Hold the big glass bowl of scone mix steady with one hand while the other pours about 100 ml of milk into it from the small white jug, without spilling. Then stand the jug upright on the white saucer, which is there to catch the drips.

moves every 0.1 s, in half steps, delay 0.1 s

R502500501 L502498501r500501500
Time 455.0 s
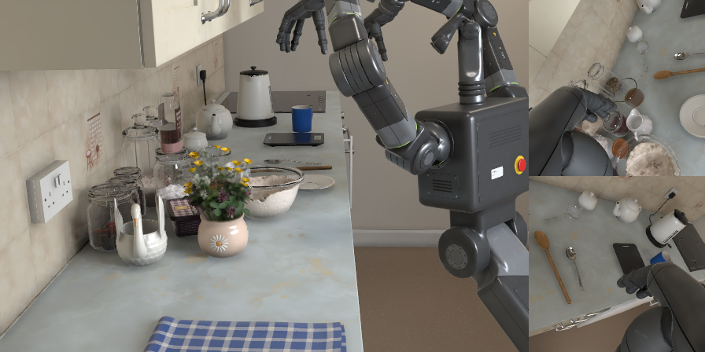C517 R574556733500600500437500578096t515488623i521606624m504606625r487607622l472604602e655533751 L525542668500600500563500422096t515512623i521394624m504394625r487393622l472396602e545545591

R500502498500498502500t500506501i500494501m500494500r500494500l500496502 L499502504500498500500t500494501i500506501m500506500r500506500l500504502
R496506493499496502500t500511501i500489501m500488500r500488500l500491504 L495508505502496500500t500489501i500511501m500511500r500511500l500508504
R488512485498490507500t500511501i500488501m500488500r500488500 L486518510502490500500t500490503i500506502m500505501r500506500l500505503
R481520476498486509500t500512500i500488500m500488500r500488500 L479526514504486499500t500498500i500501500m500501500r500501500l500498499
R474528463497480513500t500512500i500489500m500488500r500488500l501495503 L470536518506480499500t500498500i500502500m500503500r500502500l500499500
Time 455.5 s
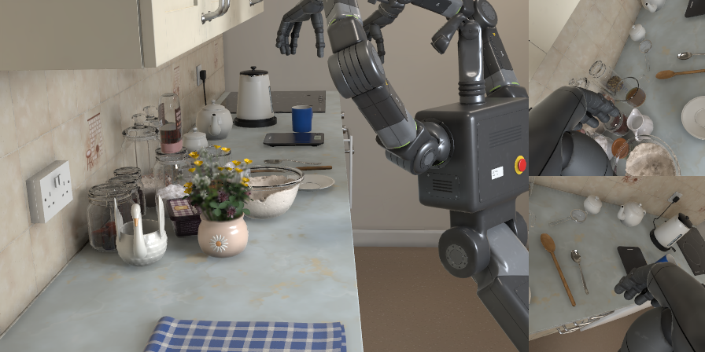C517 R572557731497600500434499575080t515499624i521594626m504595625r488595622l472596606e655533752 L524545669500600501566501425086t515502625i521402626m504401626r488402622l472402605e545546590

R468536455498476515500t500512500i500489500m500488500r500488500l501491503 L462546522508476498500t500490500i500506500r500503500l501503501
R461544444497472519500t500513500i500489500m500488500r500488500l501486503 L455558524508470498500t500478501i500509500m500506500
R455550437495468522500t500511500i500489500m500488500r500489500l500484501 L449564528510466498500t500501500i500493498m500501500l500501500
R452556434493464522500t500502500i500499500m500499500r500495500l500492500 L445568529509464496500t500508499i500491497l500500501
R449556431494462524500t501511498i500494499m500497499r500496500l500494500e470524518 L444570531509462496500i500494498
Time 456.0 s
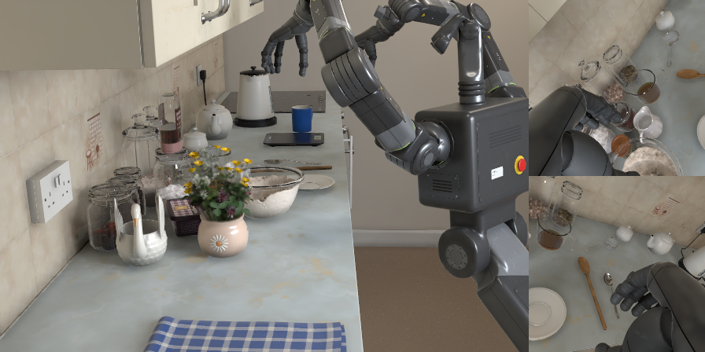C517 R563567718484599495420490559044t515517624i521576626m504576625r488576622l473579609e651537755 L513557674501600508581504442071t515492626i521407627m504406626r488404622l472403606e542550589

R450556432494464524500t500501500i500497500m500497500r500498500l500499500 L442572531510462498500
R451556430494464524500t500503500l500498500 L444572531512462497500t500495500i500501500m500502500
R451556430494464524500t500506500i500496500m500498500 L444572531512462497500t500484501i500505501m500504500
R450556432494464524500t501518496i500490498m500496499 L446570530510462498500t500501500i500501500m500499500
R450556432494464524500t500499500i500501500m500499500 L444570531510462498500m500498500
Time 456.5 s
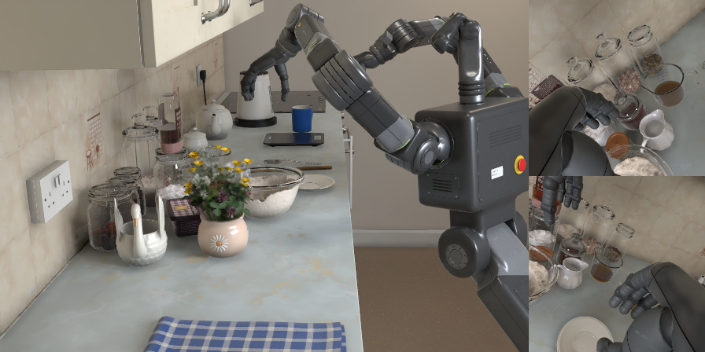C517 R550580700469594484409476534034t515524624i521571625m504573625r488574622l473576609e643544759 L499575681501599517595504470070t515492625i521406626m504408625r488404622l472404606e538551591

R450556432494464524500m500501500 L445570529510462498500t500510499i500498499
R450556432496464524500t499489502i500506501m500502501 L445570529512464497500
R448556433496464524500 L447570528510464498500
R451560436496466524500 L452572529510466498500
R452562440494468524500 L458572527510466498500
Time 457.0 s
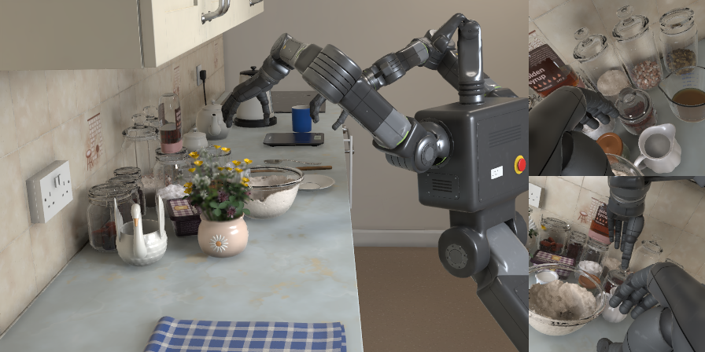C517 R538594683459586470409460508038t515521624i521573625m504573626r488574622l473576609e628555761 L486592688498597524600502500081t515501624i521405625m504405625r488404622l472404606e534549598

R455562447495470522500 L467572525508470500500
R461560454496474517500 L474568521506474500500
R470552464498480515500 L484558517506482499500
R477544473497486511500 L491546513506486499500
R484536479498490509500 L496534509504490499500
